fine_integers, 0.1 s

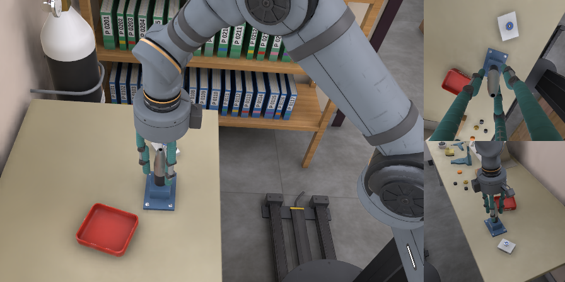R 549 -140 87, 0 0 -100, -49 -87 0, 47. Camera 511 371 781, -7 -65 -76, -100 0 10
54909,-14039,8748,-30398,7876,-62,4671

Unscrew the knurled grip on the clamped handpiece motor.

54975,-14111,8848,-30398,7876,-61,4068
